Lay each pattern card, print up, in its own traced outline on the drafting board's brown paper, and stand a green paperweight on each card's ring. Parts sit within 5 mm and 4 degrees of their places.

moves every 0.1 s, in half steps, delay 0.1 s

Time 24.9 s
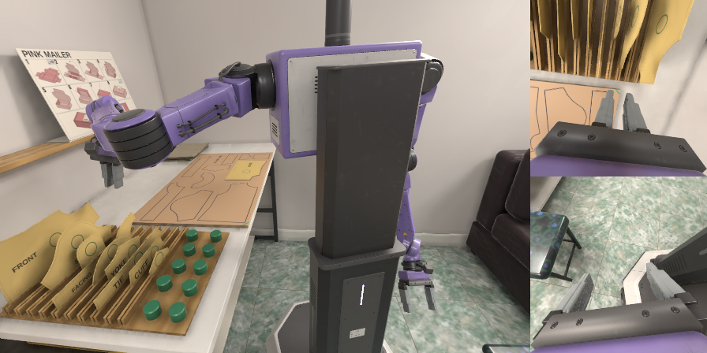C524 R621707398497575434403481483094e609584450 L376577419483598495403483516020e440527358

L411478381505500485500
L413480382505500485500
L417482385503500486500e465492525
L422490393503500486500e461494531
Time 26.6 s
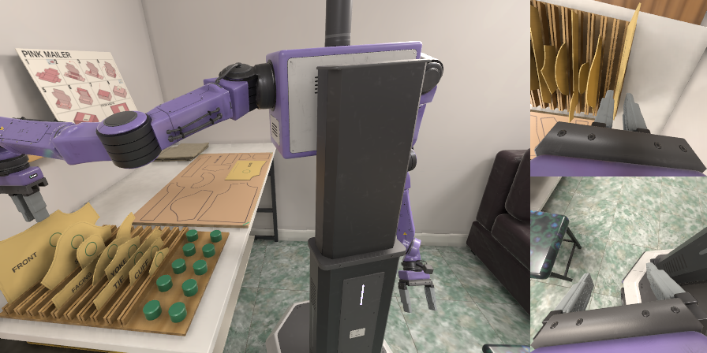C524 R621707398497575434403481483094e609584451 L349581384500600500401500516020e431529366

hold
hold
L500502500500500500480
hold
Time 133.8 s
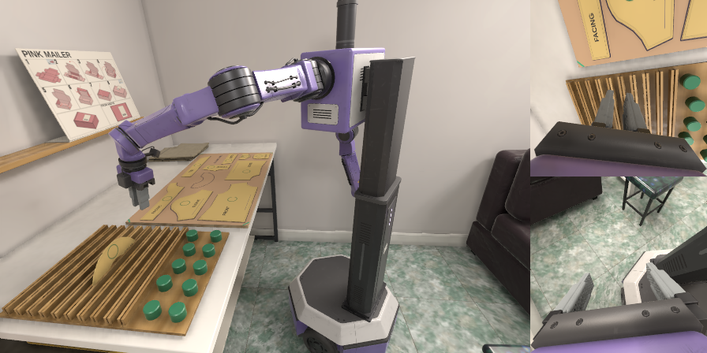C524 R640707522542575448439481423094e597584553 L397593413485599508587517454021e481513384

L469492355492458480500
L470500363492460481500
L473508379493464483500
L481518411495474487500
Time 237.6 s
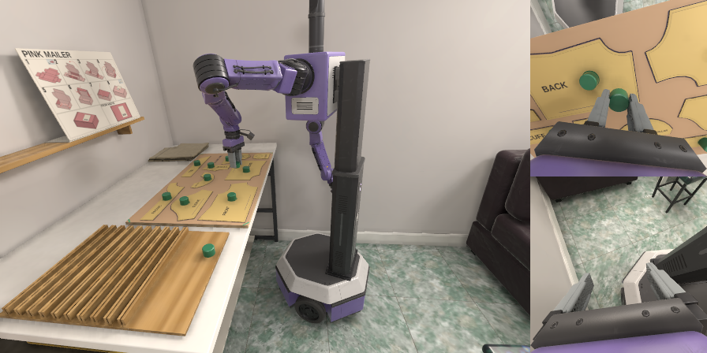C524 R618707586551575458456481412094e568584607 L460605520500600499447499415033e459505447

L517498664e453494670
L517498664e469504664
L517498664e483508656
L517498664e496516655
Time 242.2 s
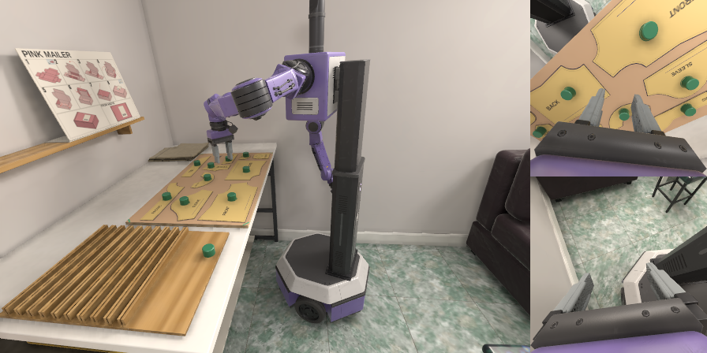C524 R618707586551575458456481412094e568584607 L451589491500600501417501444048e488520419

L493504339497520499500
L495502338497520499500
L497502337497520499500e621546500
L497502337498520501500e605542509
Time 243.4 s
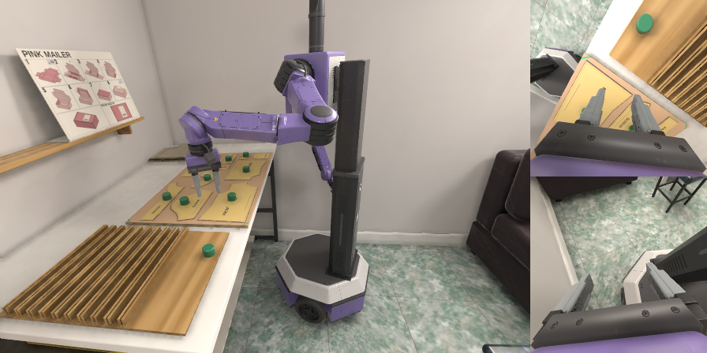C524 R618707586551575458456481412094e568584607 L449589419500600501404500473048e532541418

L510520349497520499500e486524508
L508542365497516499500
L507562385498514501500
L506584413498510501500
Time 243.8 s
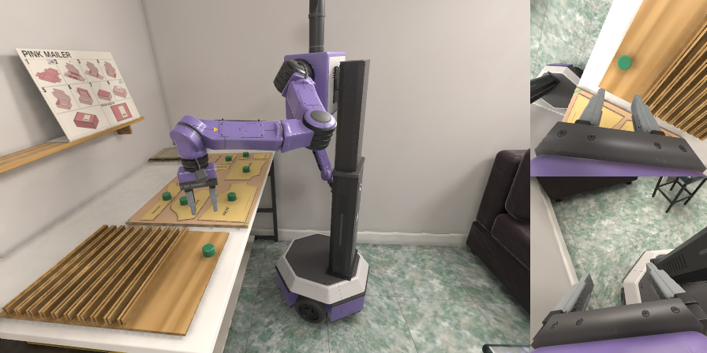C524 R618707586551575458456481412094e568584607 L450593397500600501402500483048e531544419

L506592439498508501500e485514506
L505584465e492496497
L503566481e496482491
L503542490e499482492
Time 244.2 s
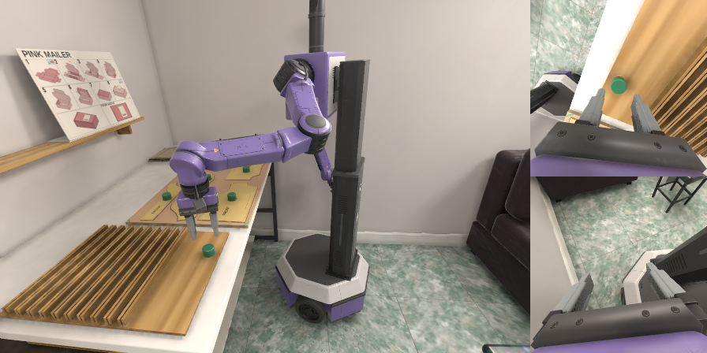C524 R618707586551575458456481412094e568584607 L450606388500600501401500486048e528547420

hold
hold
hold
hold
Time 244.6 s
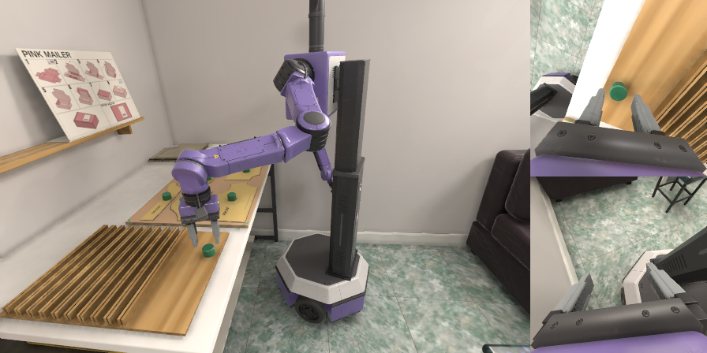C524 R618707586551575458456481412094e569584607 L450609388500600500401500487048e528545419

hold
L501520502
L501538502
L501550502
L500548500e492496497
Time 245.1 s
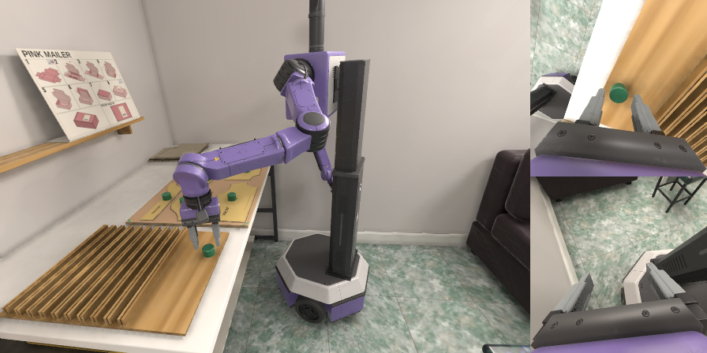C524 R618707586551575458456481412094e569584607 L451612388500600500401500487048e528545419

L500532500e493492494
L500518500e497488493
hold
L500502500500500500460
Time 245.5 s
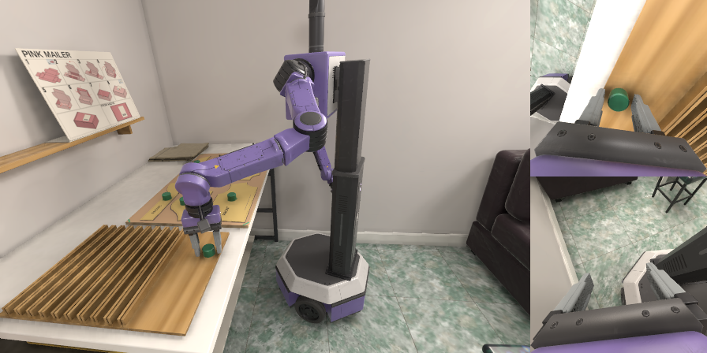C524 R618707586551575458456481412094e568584607 L450618388500600500401500487048e527545419

L500500500500500500460
L500500500500500500467
hold
L500496500
L500480500
L502460504
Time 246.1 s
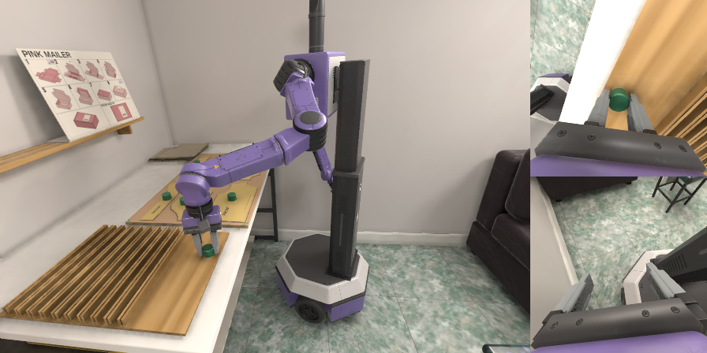C524 R618707586551575458456481412094e568584607 L450618388500600500401500487033e526544418

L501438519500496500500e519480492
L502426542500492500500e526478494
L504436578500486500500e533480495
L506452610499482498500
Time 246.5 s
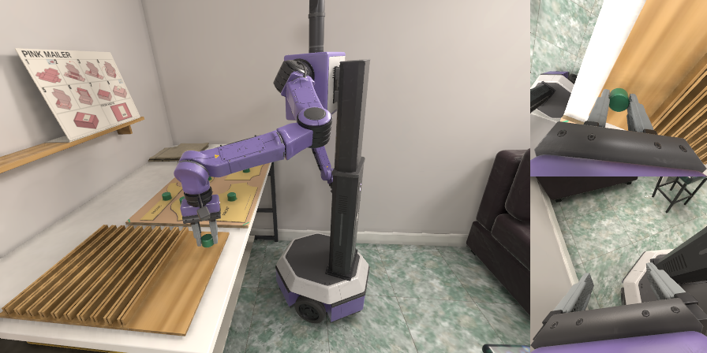C524 R618707586551575458456481412094e568584607 L451609391500600500401500484033e529542417

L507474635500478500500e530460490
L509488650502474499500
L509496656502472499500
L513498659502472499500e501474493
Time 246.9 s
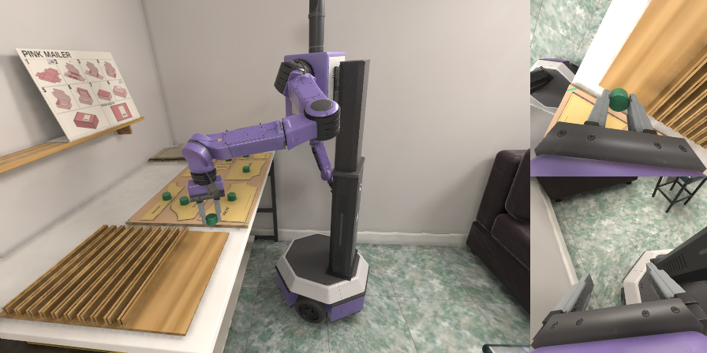C524 R618707586551575458456481412094e568584607 L451605410499600499404499473033e534537416

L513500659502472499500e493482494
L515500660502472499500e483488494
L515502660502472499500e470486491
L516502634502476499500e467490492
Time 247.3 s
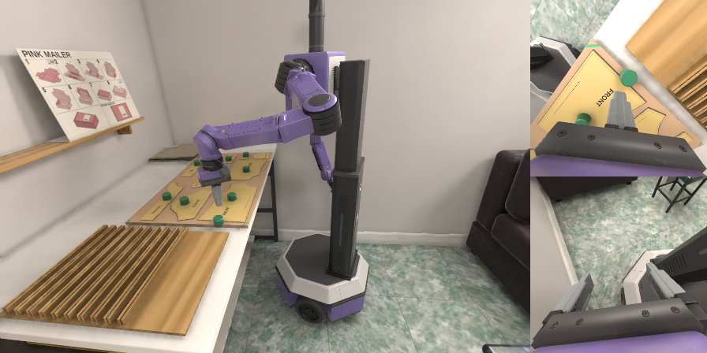C524 R618707586551575458456481412094e568584607 L453605434500600499409499459000e534533415

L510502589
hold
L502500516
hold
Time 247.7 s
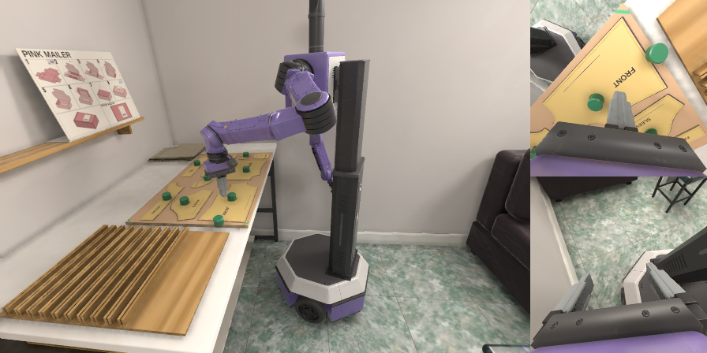C524 R618707586551575458456481412094e568584607 L455605447500600499412500452000e530532414

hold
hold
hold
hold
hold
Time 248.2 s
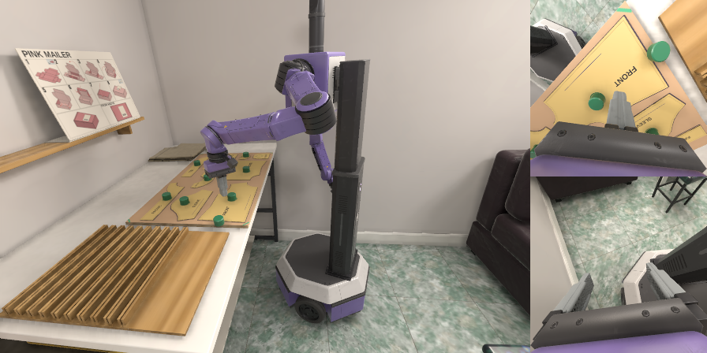C524 R618707586551575458456481412094e568584607 L455605448500600500412500452000e530532414

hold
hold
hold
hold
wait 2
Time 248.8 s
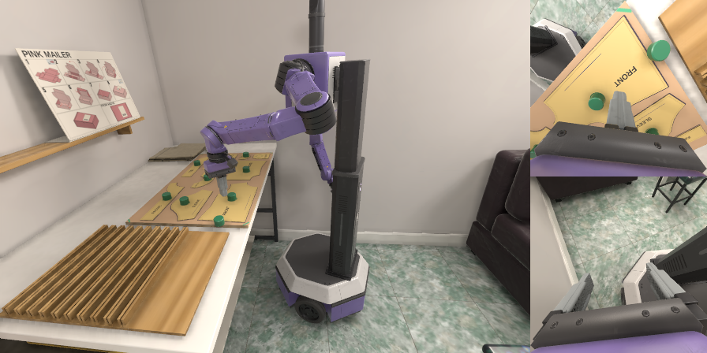C524 R618707586551575458456481412094e568584607 L455605448500600500412500452000e530532414

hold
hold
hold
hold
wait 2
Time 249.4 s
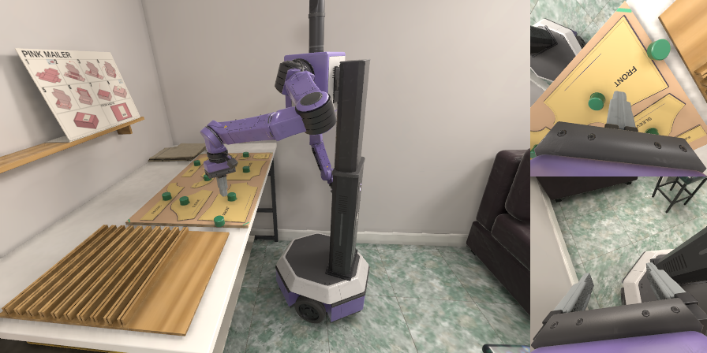C524 R618707586551575458456481412094e568584607 L455605448500600500412500452000e530532414

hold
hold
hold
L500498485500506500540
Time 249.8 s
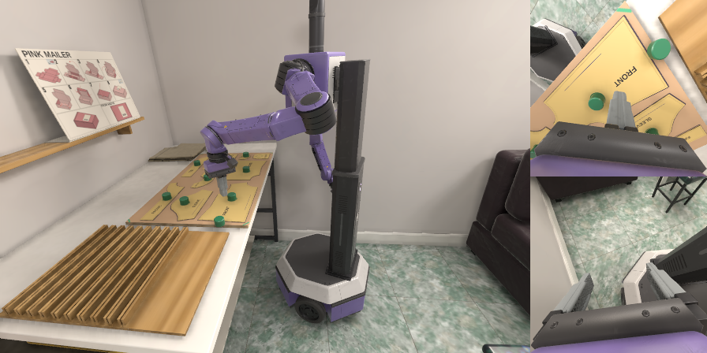C524 R618707586551575458456481412094e568584607 L455605448500600500412500452000e530532414

L498498468500512500540
L496496443500522500540
L494496422500528500514e526508507
L496498405500536500500e529510508
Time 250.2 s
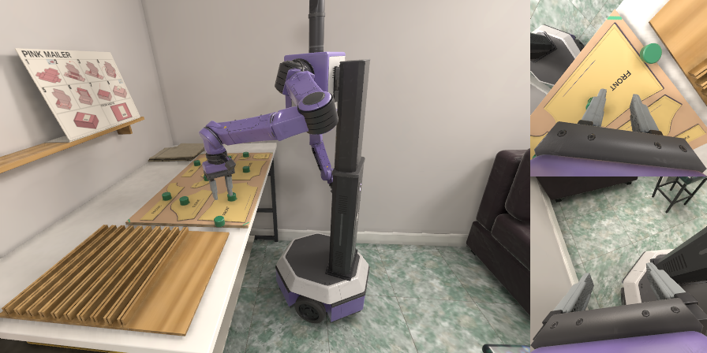C524 R618707586551575458456481412094e568584607 L454604443500600500409500458048e531532414

L495500396500538500500e527514508
L496506400500538500500
L495512413500534500500e507502501
L497520439500524500500e501492497
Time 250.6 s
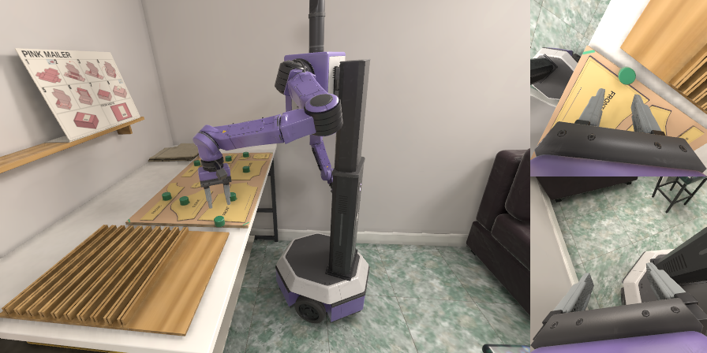C524 R618707586551575458456481412094e568584607 L454605428500600500403500476048e535534415

L498524462e493486494
L500520483498506501500
hold
hold
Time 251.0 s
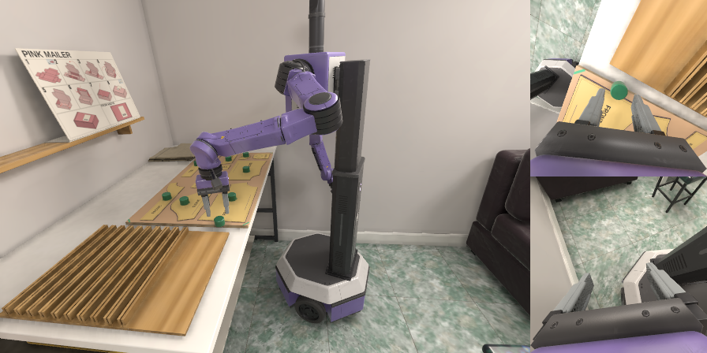C524 R617707586551575458456481412094e568584607 L453608422500600500401500484048e534532415

hold
L500500500
hold
L500502500
L498518501
L498536501
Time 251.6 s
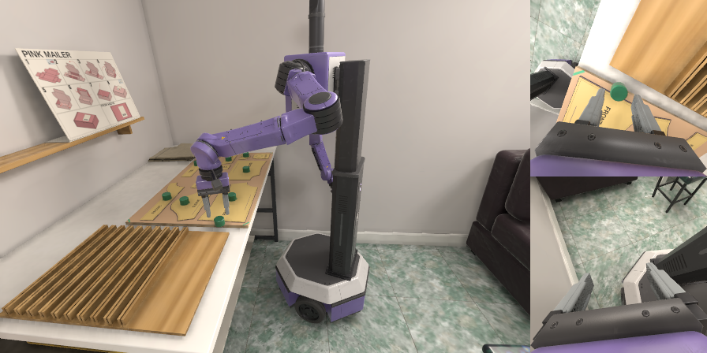C524 R618707586551575458456481412094e568584608 L453608421500600500401500484048e534532415

L498546501
L500546500
L500534500
hold
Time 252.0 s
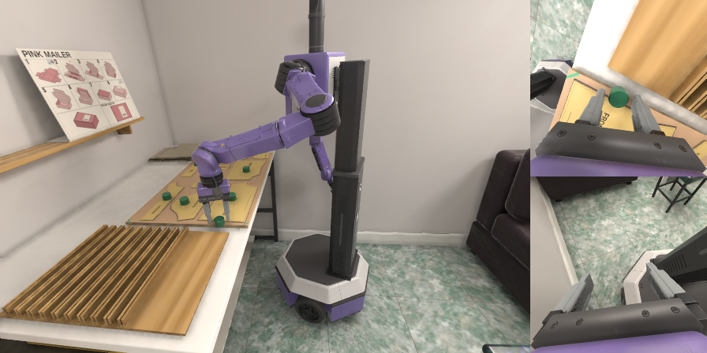C524 R618707586551575458456481412094e568584608 L453615422500600500401500484048e533533415

hold
L500502500500500500460
L500500500500500500460
L500500500500500500464
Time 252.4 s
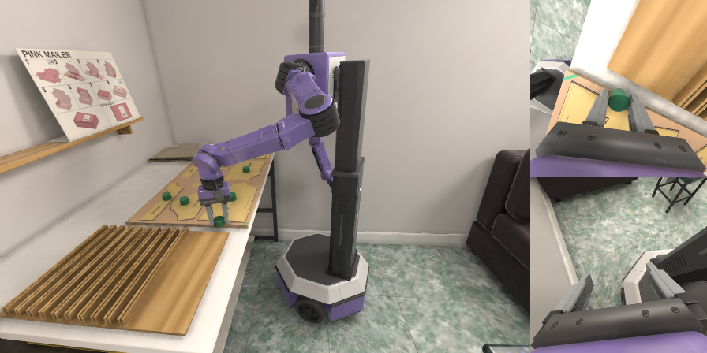C524 R618707586551575458456481412094e568584608 L453617422500600500401500484034e532534415

hold
L500496500
L500480500e507500501
L500460504e511492500
L501438519e513486499
L502426542e509478496
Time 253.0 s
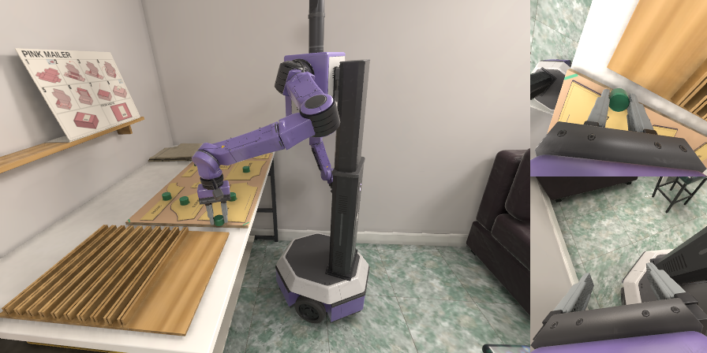C524 R618707586551575458456481412094e568584607 L453615422500600500401500484033e533534415

L504436578e500478494
L505454613e488480492
L506476638
L509490650
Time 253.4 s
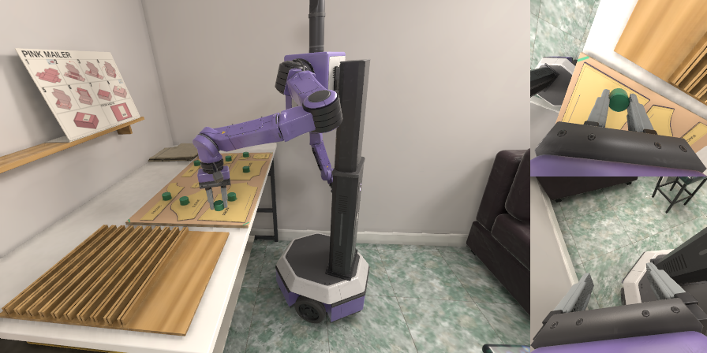C524 R618707586551575458456481412094e568584607 L453605431500600499401500484033e534531414

L511496655e438488491
L512498657
L515500660
L517500659
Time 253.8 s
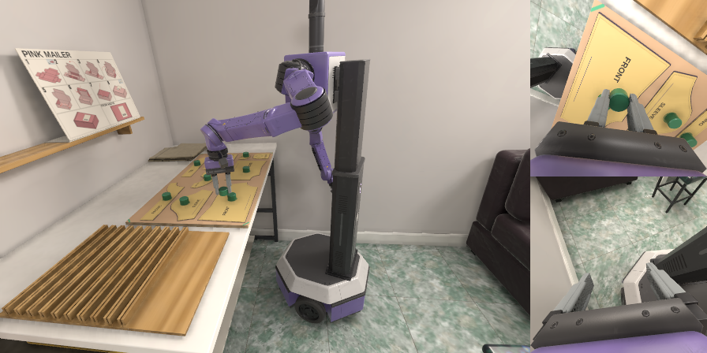C524 R618707586551575458456481412094e568584607 L455604453500600499401500484033e525528413

L519500658
L521500658
L523498657
L525498656
